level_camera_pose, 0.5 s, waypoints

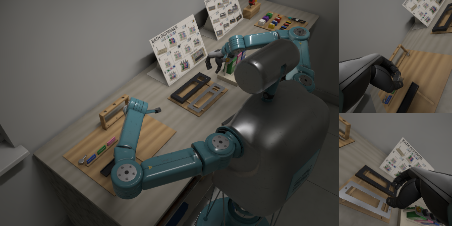R 237 915 1219, 0 100 0, -65 0 76, 35, tips 15 22 124, 24 72 125, 7 72 125. L -153 916 826, 0 100 0, 49 0 -87, 14, tips 15 -32 124, 23 -61 125, 6 -62 125. Base. Camera 1139, 0 72 70, 100 -1 0
R559729555500600500435500576035t500500500i500500500m500500500 L462729456500600500549500413014t500500500i500500500m500500500 B500500500

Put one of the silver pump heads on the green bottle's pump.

L462729457500600500549500413000t501491497i499505499m500505498 B495443500
